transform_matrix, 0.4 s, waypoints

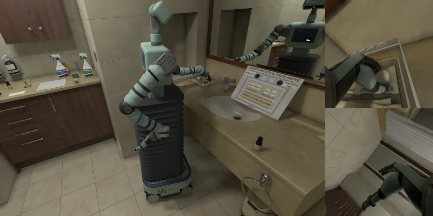R -211 -230 294, -71 62 -34, -60 -78 -18, 81, tips 13 -10 103, 18 89 104, 3 90 105. L 612 453 368, 26 -18 -95, -70 -71 -6, 49, tips 13 -9 105, 18 -70 106, 3 -70 106. Base. Camera -164 -1075 1028, 14 85 -50, 98 -20 -6
right matrix: 0.377 -0.598 -0.708 -0.211 -0.076 -0.781 0.619 -0.230 -0.923 -0.180 -0.340 0.294; gripper: 0.081; thumb: 0.013 -0.010 0.103; index: 0.018 0.089 0.104; middle: 0.003 0.090 0.105
left matrix: 0.666 -0.701 0.257 0.612 -0.679 -0.711 -0.179 0.453 0.309 -0.056 -0.950 0.368; gripper: 0.049; thumb: 0.013 -0.009 0.105; index: 0.018 -0.070 0.106; middle: 0.003 -0.070 0.106
base: 0.000 0.000 0.000

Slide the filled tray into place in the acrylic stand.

right matrix: 0.378 -0.597 -0.707 -0.211 -0.075 -0.781 0.620 -0.230 -0.923 -0.181 -0.340 0.294
left matrix: 0.666 -0.700 0.257 0.612 -0.679 -0.712 -0.179 0.453 0.309 -0.055 -0.950 0.402; gripper: 0.050; thumb: 0.013 -0.008 0.105
